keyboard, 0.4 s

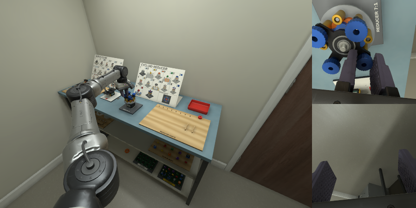R 261 290 -490, 0 100 0, 10 0 -99, 94. L -233 449 770, 0 100 0, -76 0 -64, 23. Base. Head 84 35. Camera 581, 0 57 82, 100 0 0

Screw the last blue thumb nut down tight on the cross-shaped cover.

L> a1 e44 z15
